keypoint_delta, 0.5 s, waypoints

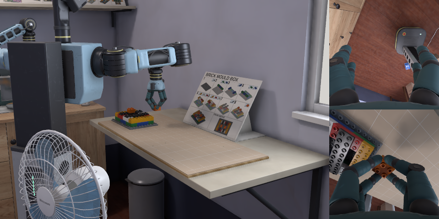R -42 393 1848, 2 100 -1, 93 -2 -37, 2, tips 20 -10 129, 19 8 130, -19 11 130, -19 -12 131. L -681 212 1931, 0 100 0, 90 0 -44, 112, tips 19 66 131, 19 -66 131, -19 -66 131, -19 66 131. Base. Camera 510, 0 22 98, 100 1 0

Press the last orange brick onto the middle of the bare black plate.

R397511546502500496496500505t499519489i500469478m500467477r500535476 L499500500501500501501501501 B500500500
